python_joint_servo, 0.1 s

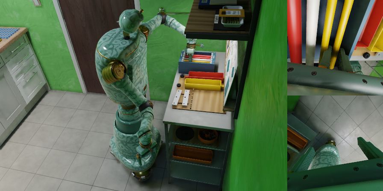R joints 37 -11 67 109 94 139 83, 321 -472 -3, 0 0 -100, -50 -86 0, 110. L joints 81 84 -93 108 119 -78 45, 390 403 97, 2 -27 -96, 6 -96 27, 19. Torso joints 324. Base. Camera 711 -1288 1255, -31 69 -65, 94 33 -10
right.servo_j([0.645, -0.199, 1.162, 1.901, 1.638, 2.423, 1.444])
right.gripper.move(0.110)
left.servo_j([1.422, 1.469, -1.616, 1.886, 2.083, -1.354, 0.791])
left.gripper.move(0.019)
torso.move(0.324)
base.move(0.000, 0.000, 0.000)

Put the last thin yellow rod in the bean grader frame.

right.servo_j([0.645, -0.199, 1.162, 1.902, 1.638, 2.424, 1.442])
left.servo_j([1.434, 1.480, -1.604, 1.890, 2.106, -1.381, 0.796])
left.gripper.move(0.029)
